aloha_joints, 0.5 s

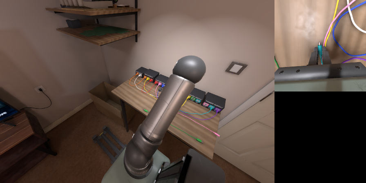R joints 98 34 16 113 -8 35 -87, 99 -469 17, 8 1 -100, 16 -99 0, 11. Torso joints 529. Base. Camera -17 86 684, 44 -56 -70, -79 -61 0
[1.719, 0.600, 0.288, 1.965, -0.134, 0.605, -1.527, 0.10, 0.529, 0.000, 0.000, 0.000]

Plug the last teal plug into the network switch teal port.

[1.765, 0.537, 0.251, 1.884, -0.053, 0.730, -1.438, 0.00, 0.529, 0.000, 0.000, 0.000]
